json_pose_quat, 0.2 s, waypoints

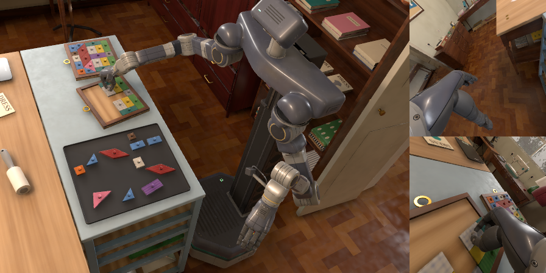R 484 -522 37, 0 0 -100, 54 -84 0, 2, tips 16 34 124, 16 58 125, 7 44 64, -10 42 57, -22 41 52. L 309 420 170, 0 0 -100, -87 -50 0, 96, tips 15 12 123, 21 -106 124, 4 -106 125, -13 -107 122, -28 -104 102. Base. Camera 848 786 1296, -39 -52 -75, -88 46 14
{"right": {"position": [0.484, -0.522, 0.037], "rotation": [0.002, -0.959, -0.283, -0.002], "gripper": 0.002, "thumb": [0.016, 0.034, 0.124], "index": [0.016, 0.058, 0.125], "middle": [0.007, 0.044, 0.064], "ring": [-0.010, 0.042, 0.057], "little": [-0.022, 0.041, 0.052]}, "left": {"position": [0.309, 0.420, 0.170], "rotation": [0.000, 0.866, -0.499, -0.002], "gripper": 0.096, "thumb": [0.015, 0.012, 0.123], "index": [0.021, -0.106, 0.124], "middle": [0.004, -0.106, 0.125], "ring": [-0.013, -0.107, 0.122], "little": [-0.028, -0.104, 0.102]}, "base": [0.000, 0.000, 0.000]}

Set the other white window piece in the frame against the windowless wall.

{"right": {"position": [0.483, -0.523, 0.037], "rotation": [0.002, -0.959, -0.283, -0.001], "gripper": 0.000, "thumb": [0.016, 0.036, 0.124], "index": [0.016, 0.056, 0.125], "ring": [-0.010, 0.042, 0.058]}, "left": {"position": [0.310, 0.420, 0.170]}}
